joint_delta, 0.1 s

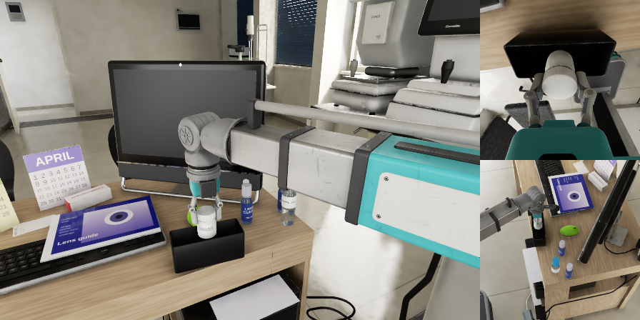R joints -24 84 84 0 -90 30, 644 260 114, 0 1 -100, -11 -99 -1, 39. Torso joints 559. Camera 134 418 465, 84 -40 -38, -43 -90 -1

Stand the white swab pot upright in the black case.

R500500500500500500490 T472
